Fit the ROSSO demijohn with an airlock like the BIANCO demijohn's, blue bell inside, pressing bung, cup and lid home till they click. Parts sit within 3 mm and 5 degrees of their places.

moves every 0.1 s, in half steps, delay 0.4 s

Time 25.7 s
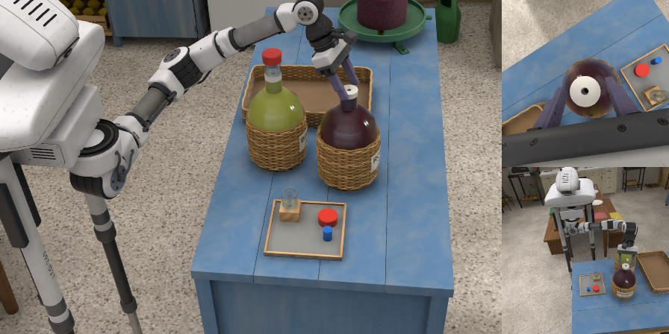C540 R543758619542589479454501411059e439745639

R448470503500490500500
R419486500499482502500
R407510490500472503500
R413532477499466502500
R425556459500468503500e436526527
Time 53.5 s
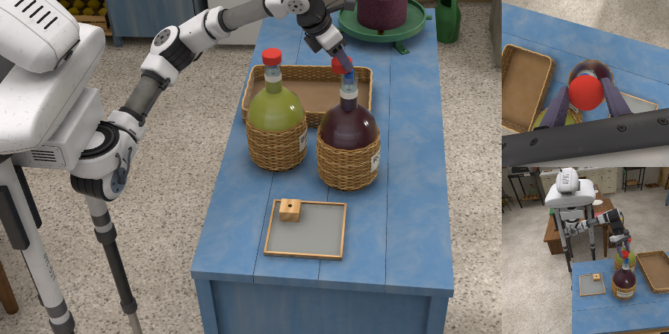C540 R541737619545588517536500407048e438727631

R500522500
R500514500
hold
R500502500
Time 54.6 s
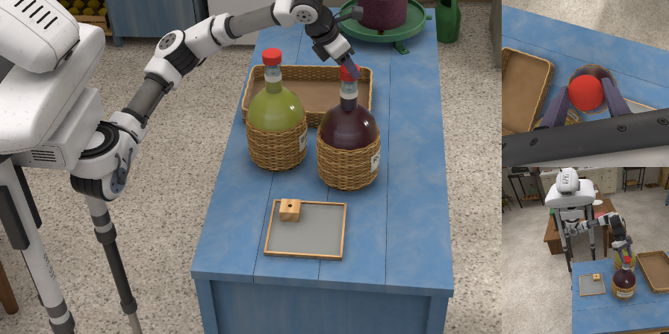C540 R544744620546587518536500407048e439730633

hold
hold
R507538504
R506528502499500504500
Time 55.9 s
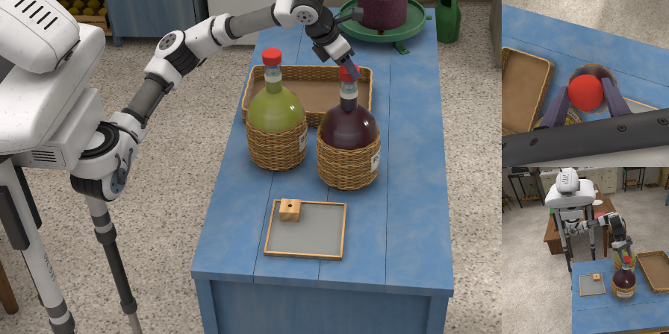C540 R544744620545588517536500407048e439730632

hold
hold
hold
hold
R496490499
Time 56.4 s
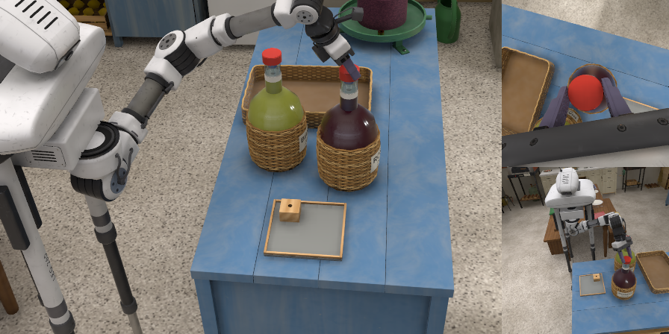C540 R544744620545587517536500407052e439730633

R491472495
R475454490500500500540
R454442480500500500540e480476499
R437438476500500500540
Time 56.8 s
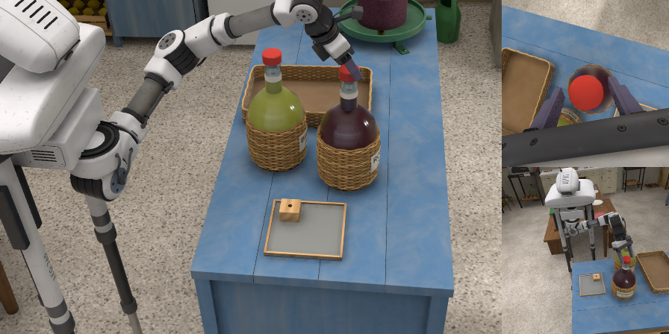C540 R544743620546587517536500407066e439730633

R426440473500500500540
R432452475e477492509
R449464481e494504508
R471480488
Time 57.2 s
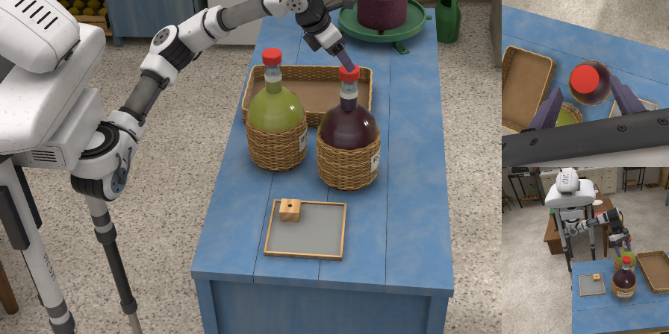C540 R537733617546587517536500407077e437726632

hold
R496498499
hold
hold
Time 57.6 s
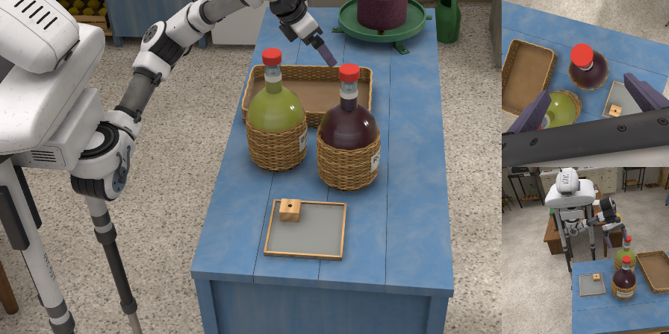C540 R525724613546587517536500407110e431724634

hold
hold
hold
hold
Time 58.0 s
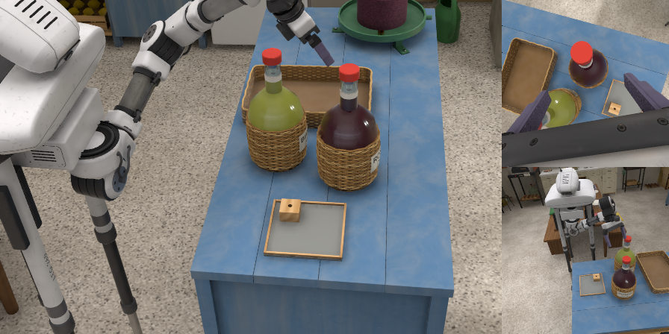C540 R524723612546587517536500407110e431724634

hold
hold
hold
hold
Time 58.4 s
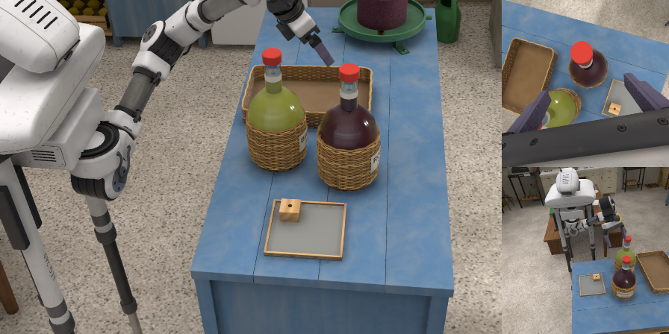C540 R524723612546587517536500407110e431724634

done
